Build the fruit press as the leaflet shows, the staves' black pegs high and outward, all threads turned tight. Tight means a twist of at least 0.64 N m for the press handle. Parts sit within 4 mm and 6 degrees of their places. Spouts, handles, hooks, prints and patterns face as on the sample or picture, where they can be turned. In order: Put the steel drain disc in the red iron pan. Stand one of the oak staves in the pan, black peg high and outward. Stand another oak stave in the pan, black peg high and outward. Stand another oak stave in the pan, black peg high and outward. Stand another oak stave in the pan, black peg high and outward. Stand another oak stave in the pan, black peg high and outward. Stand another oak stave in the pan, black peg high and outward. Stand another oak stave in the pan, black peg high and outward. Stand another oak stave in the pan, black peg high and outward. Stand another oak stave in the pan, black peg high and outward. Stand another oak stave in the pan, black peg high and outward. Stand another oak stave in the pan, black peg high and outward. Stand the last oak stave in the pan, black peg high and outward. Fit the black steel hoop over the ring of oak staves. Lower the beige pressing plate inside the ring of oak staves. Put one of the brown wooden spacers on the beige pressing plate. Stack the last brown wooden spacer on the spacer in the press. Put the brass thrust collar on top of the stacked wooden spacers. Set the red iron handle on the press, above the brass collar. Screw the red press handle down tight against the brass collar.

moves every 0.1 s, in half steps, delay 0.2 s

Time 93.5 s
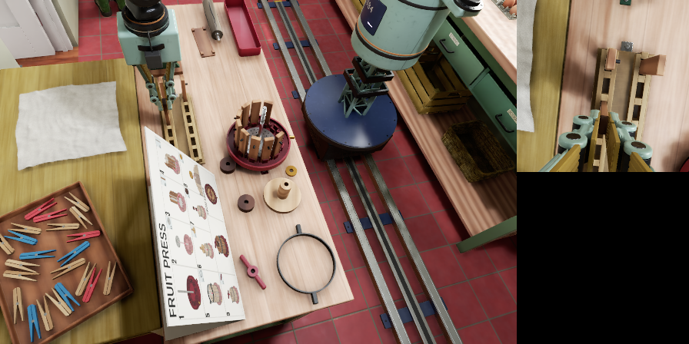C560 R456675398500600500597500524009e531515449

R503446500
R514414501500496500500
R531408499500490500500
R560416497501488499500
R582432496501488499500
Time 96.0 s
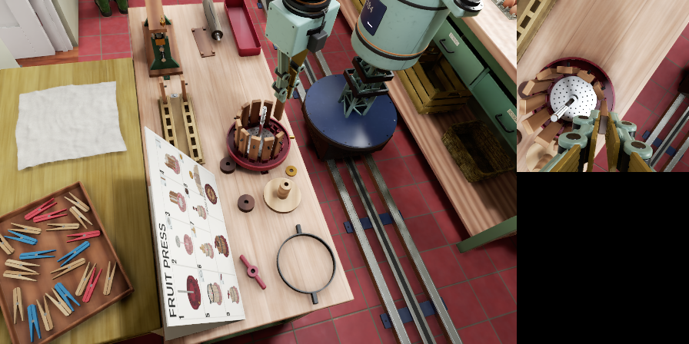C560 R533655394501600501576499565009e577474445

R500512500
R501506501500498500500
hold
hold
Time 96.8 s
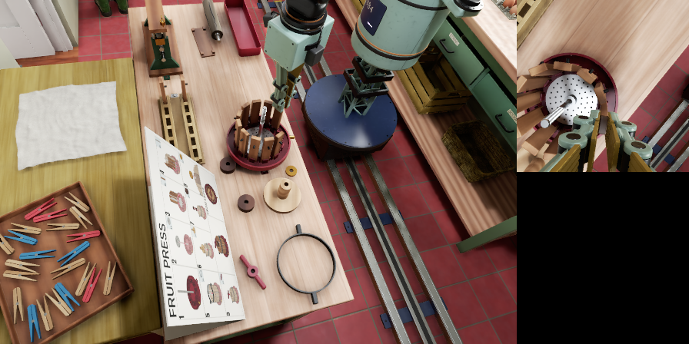C560 R533663394500600500572500570009e574478441

R500510500
R500510500
R500512500
R500512500
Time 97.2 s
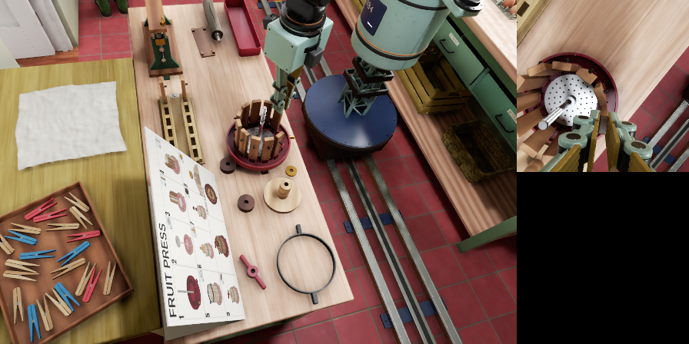C560 R533664394500600500572500570009e573479441

R500512500
R500510500
R500510500
R500508500
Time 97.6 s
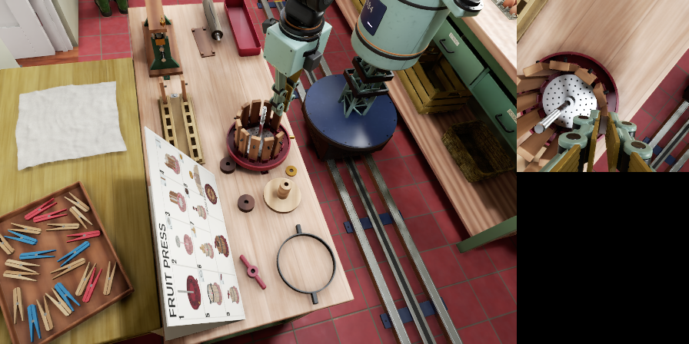C560 R533667394500600500572500570009e572480440

hold
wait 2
R500500500500500500515
hold
hold
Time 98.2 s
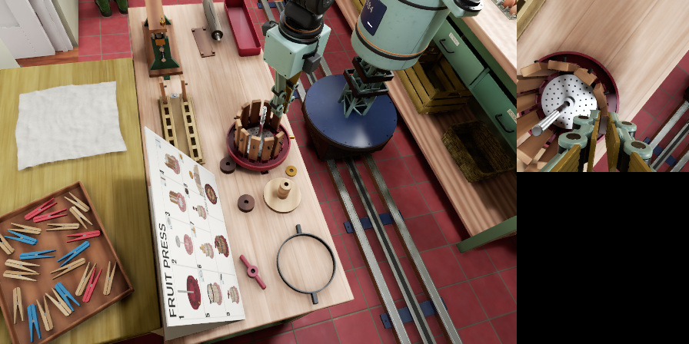C560 R533668394500600500572500570009e572481439

hold
hold
hold
hold
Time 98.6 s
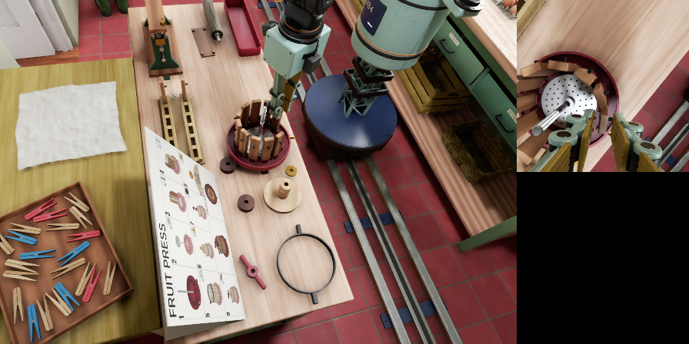C560 R533668394500600500572500570025e572481439

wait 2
R499474501500502500500
R494446503500506500500
R471426513500510500500
R442434523500516500500
R415462534501518499500
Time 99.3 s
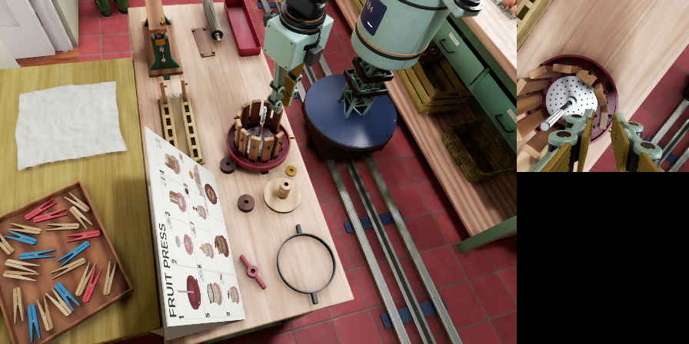C560 R532661395499600500573500568025e574478442

R400488539501518499500
R392510541500518500500
R393514543500518500500
R392514541500518503500
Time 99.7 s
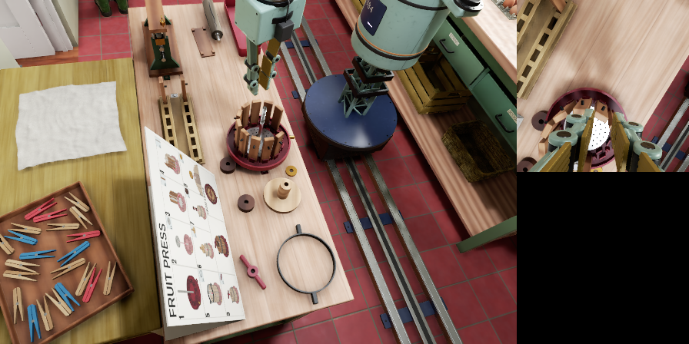C560 R515654402501600500581499558025e568475450

R390516543500518503500
R393514543501518504500
R392512541501520504500
R392514541501520504500
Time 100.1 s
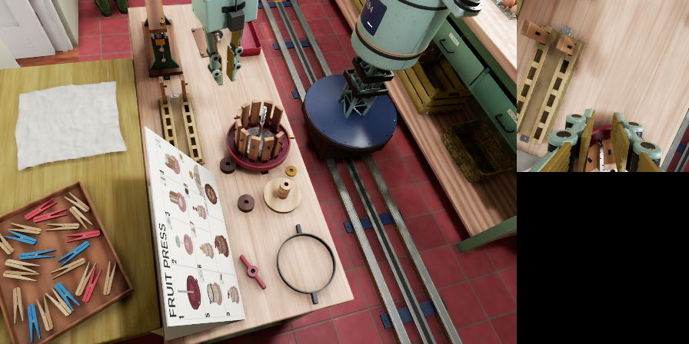C560 R492657410502600500588499547025e554482456

R395516541501518504500
R416522533501518504500
R441528524501518504500
R468528513500514506500
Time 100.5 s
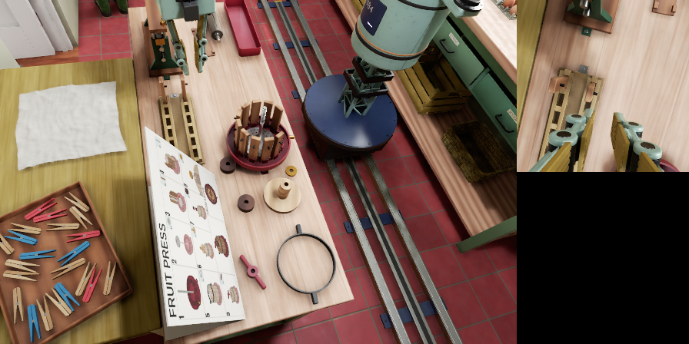C560 R471659419502600500594498535025e542490462

R486522505498510504500
R499514501500506503500
R500508500
hold
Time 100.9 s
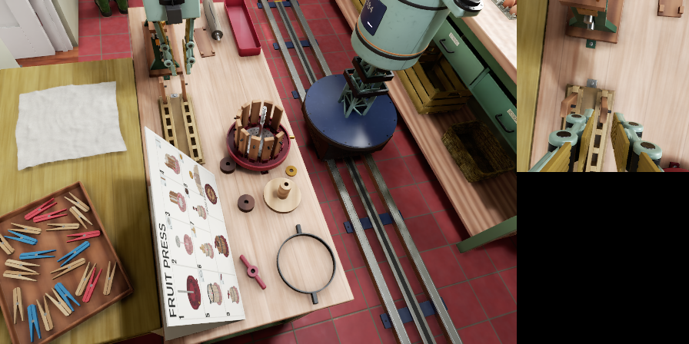C560 R465664421501600499597499525025e536496464

hold
hold
R501514499
R500530500
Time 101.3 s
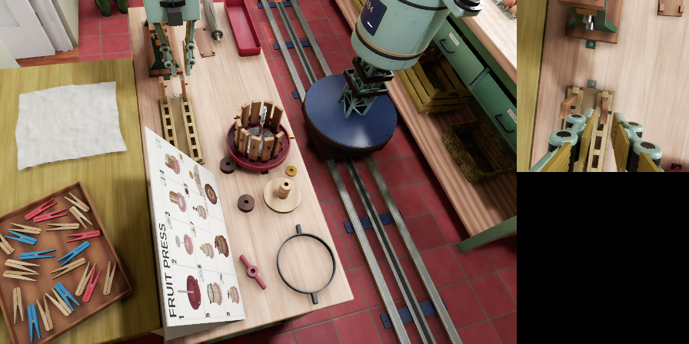C560 R465665421500600500597500525025e536496463

R500542500
R500538500
R500530500
R500518500499502501476
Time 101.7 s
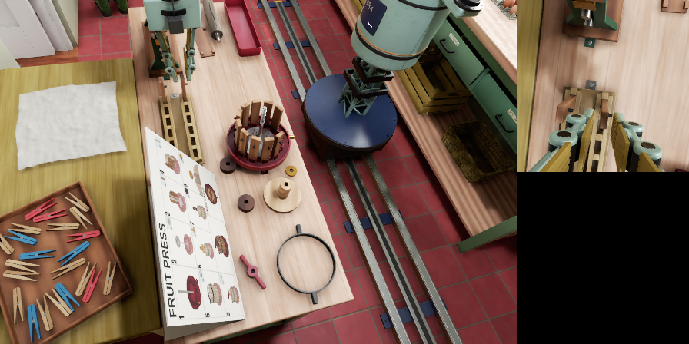C560 R465671421500600500597500525025e534499462

R500508500
R500504500
hold
R500502500
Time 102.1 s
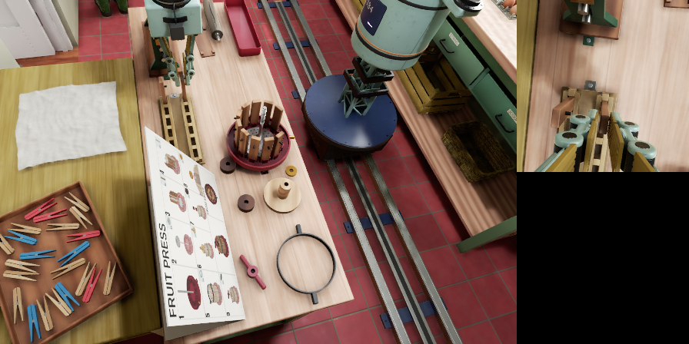C560 R465675421500600499597500524010e533502461

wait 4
R500476500
R501446499
R515414492
R530406486
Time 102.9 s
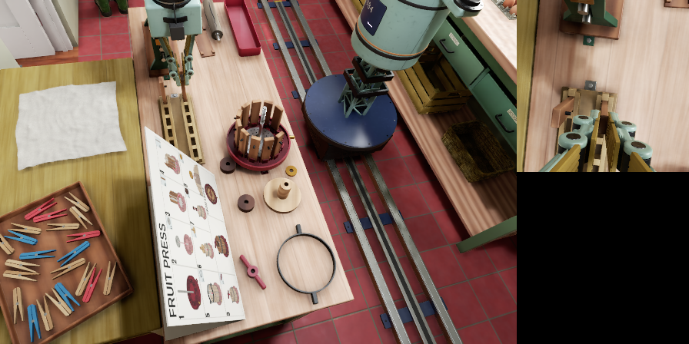C560 R465674421500600499597500524009e533501462

R555416474
R575434464
R588452458503500497500
R593456456
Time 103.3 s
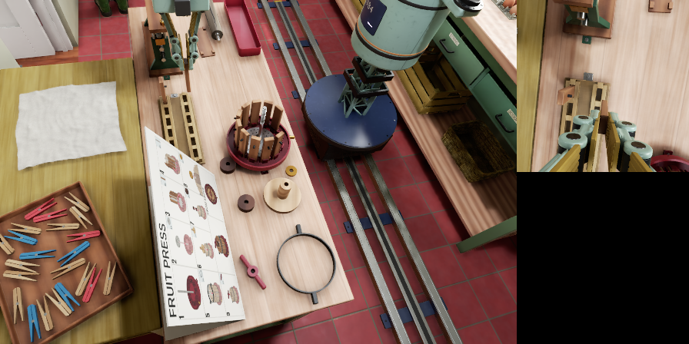C560 R471655419499600499597502524009e543488464

R594458455
R594460455
R594460455
R594458452
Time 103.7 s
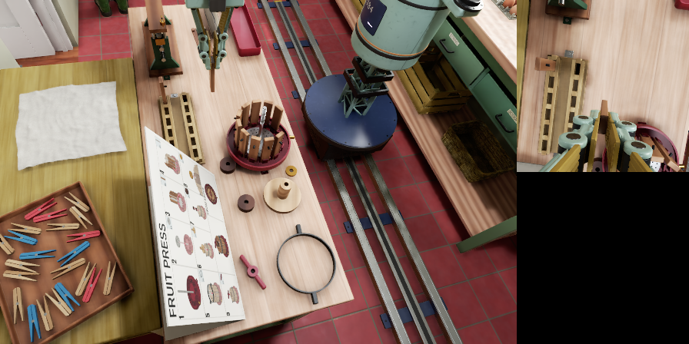C560 R490646410498600500597502524009e557477460

R594460452
R594462455
R594460455
R594462455
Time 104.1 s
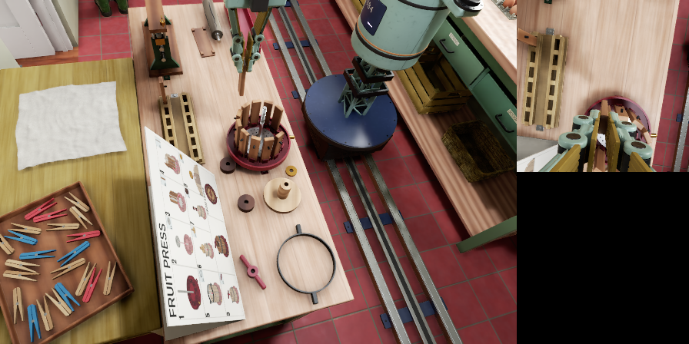C560 R509637400498600500597502524009e572469457

R594478455
R588504458
R560548470
R528588486
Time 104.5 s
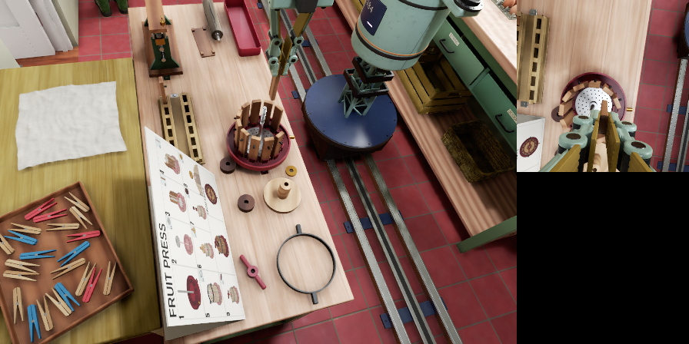C560 R529630391498600500597502524009e585462455

R506612495
R503614500
R499594501
R499574501
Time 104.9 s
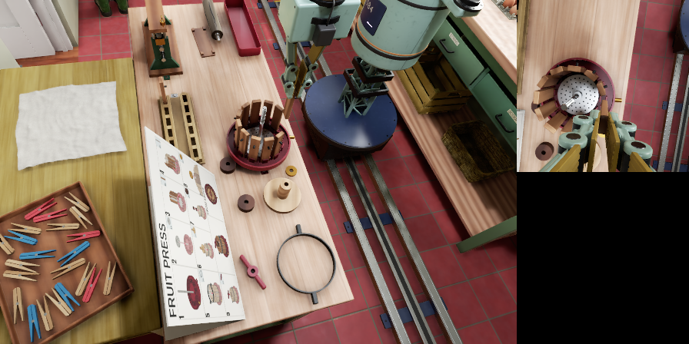C560 R537645387500600501597500524009e584469445

R500546500
R500528500
R500514500
R500508500
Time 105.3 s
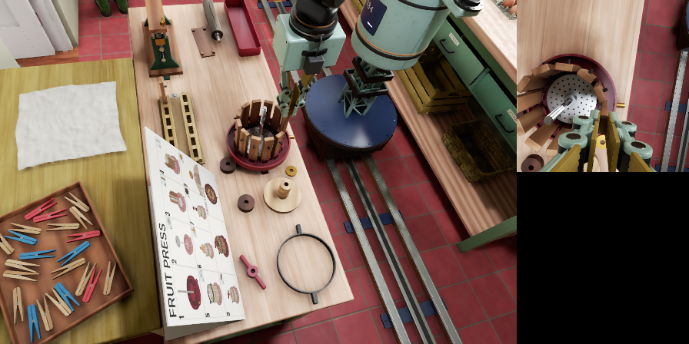C560 R537661387500600500597500524009e578478438

hold
hold
hold
R500502500
